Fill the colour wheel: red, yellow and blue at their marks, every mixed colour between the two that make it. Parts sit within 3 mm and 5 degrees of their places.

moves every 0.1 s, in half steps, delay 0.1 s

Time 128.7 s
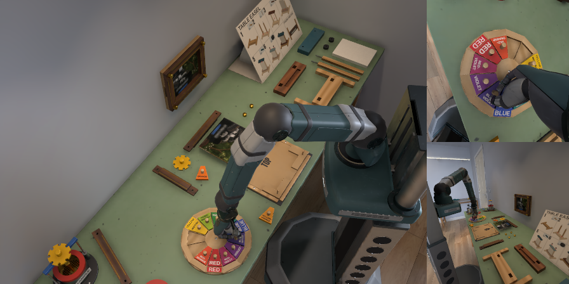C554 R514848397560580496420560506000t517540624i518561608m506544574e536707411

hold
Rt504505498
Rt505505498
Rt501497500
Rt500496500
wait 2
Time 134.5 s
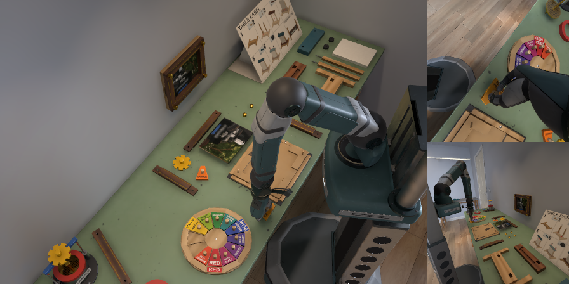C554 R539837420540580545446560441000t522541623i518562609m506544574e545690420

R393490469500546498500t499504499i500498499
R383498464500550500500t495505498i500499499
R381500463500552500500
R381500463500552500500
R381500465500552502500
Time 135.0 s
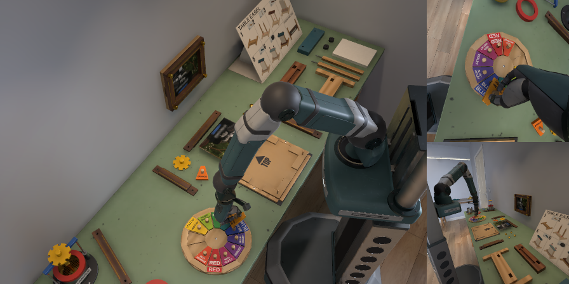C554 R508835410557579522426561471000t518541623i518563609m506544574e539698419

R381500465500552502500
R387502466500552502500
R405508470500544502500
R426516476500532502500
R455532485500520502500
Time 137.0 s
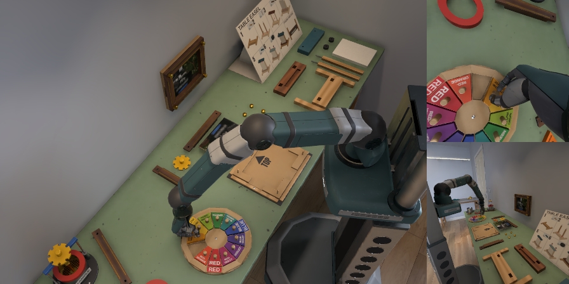C554 R478847400560580496420560505000t518541623i518562608m506544574e528723417

R502510500
R502506500t505505498i500499500
R500504500
Rt505505498
Rt503504499i500501501
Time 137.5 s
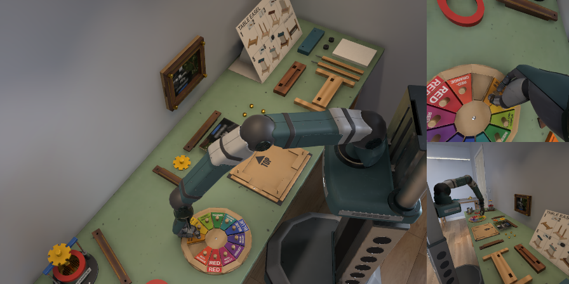C554 R478849399560580496420560505000t522541623i518561608m506544574e528724416

Rt504496500i500501500
hold
Rt503498499
Rt499497499i500501500
Rt497496500i500500501
Rt497495501
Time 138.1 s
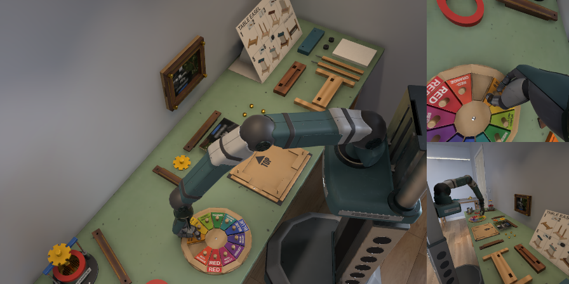C554 R478849400560580496420560505000t526538622i518561607m506544574e528724416

Rt497494501
Rt498494500i500501500
Rt499494500
Rt499494500
Rt499493500
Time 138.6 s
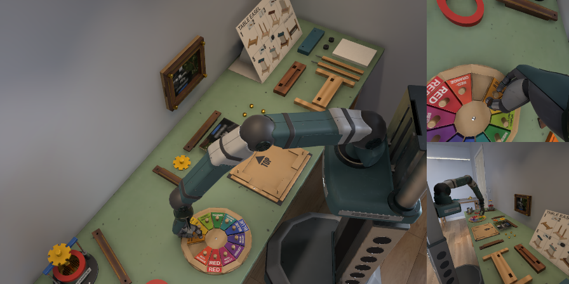C554 R478849399560580496420560505007t522530623i518560607m506544574e528724416

Rt499493500
hold
R502500500t499497500
R502492500
R502480500
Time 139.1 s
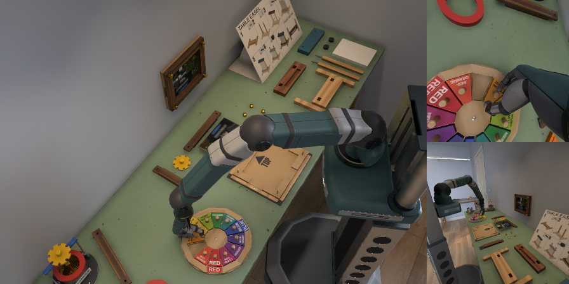C554 R479849400560580496420560505016t521521623i518560607m506544574e528723416

R500458504500502500500t499500500
R501442512500506500500t498498500
R502450540500522500500t499498500
R504468573500540500500
R507484605500556500500t500500501
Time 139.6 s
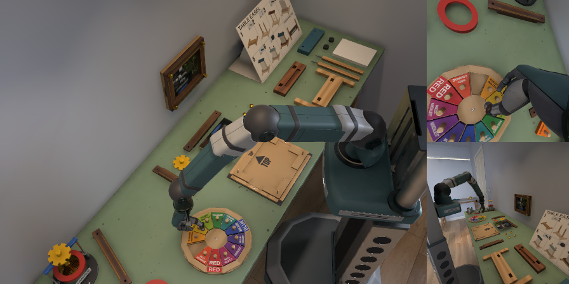C554 R479838403559580491421560511017t519520623i518561608m506544574e531714419

R509494626500570498500t500501500
R512500636500576498500t500501500
R512502638500576500500t499497500
R514502636500576500500t500497500
R514500634500576500500t500498500
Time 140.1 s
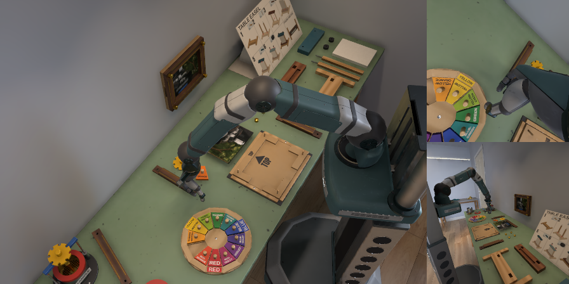C554 R481836435543580457444560556018t519520623i518561608m506544574e532708440

R515502628500574500500
R512506618500568500500t500502500
R509520589500552500500t500502500
R506532557500534500500
R501530526500516500500t499499500
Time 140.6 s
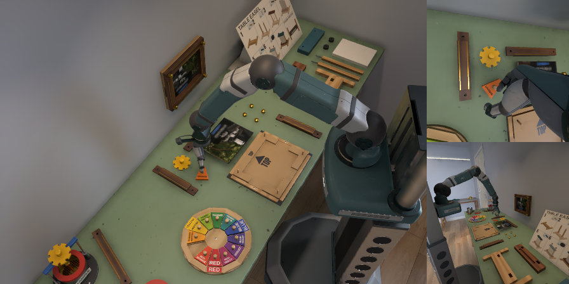C554 R483838467509580440489560579019t519518623i518561608m506544574e536708459

R501520506t499498500
R500510500t500499500
hold
Rt501501500
Rt501502500
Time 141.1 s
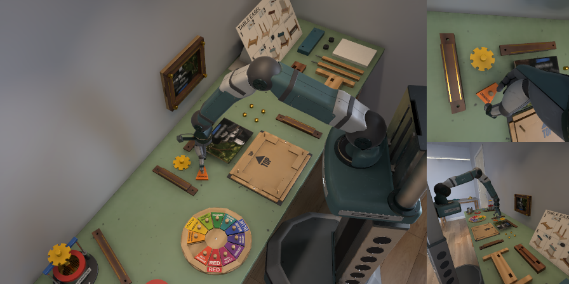C554 R483843470505580440494560580019t518518623i518561608m506544574e535712461

Rt500501500
R500502498t499499500
R501506494t499498500
R501512494
R500518496t500501500
R500524498
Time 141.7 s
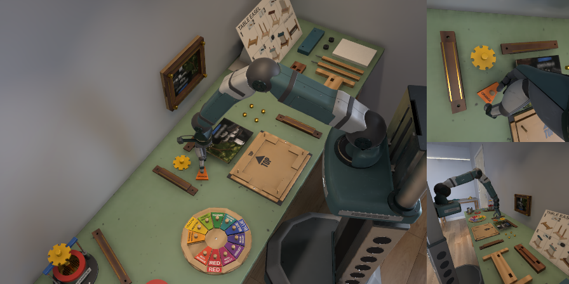C554 R483845469505580440494560580019t518518623i518561608m506544574e534714461

R500528498
R500524500t500501500
R500518500t500499500
R500508500t500498500
Rt500499500
